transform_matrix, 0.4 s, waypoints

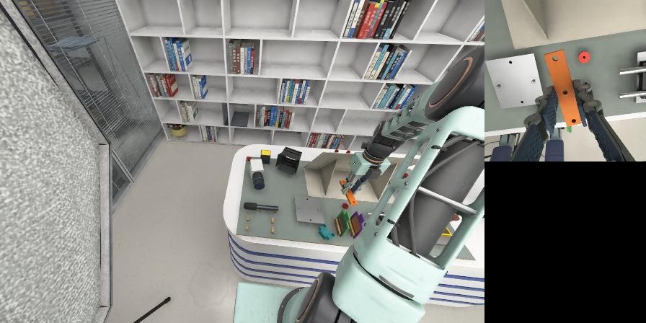R 483 -243 174, 0 0 -100, 11 -99 0, 25. Base. Camera 1 144 786, 69 7 -72, 11 -99 0
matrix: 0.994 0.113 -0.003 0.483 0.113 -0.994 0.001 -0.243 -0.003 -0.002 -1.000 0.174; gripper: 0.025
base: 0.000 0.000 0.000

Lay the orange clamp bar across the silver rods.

matrix: 0.999 0.054 -0.005 0.447 0.054 -0.999 0.000 -0.401 -0.005 0.000 -1.000 0.166; gripper: 0.014
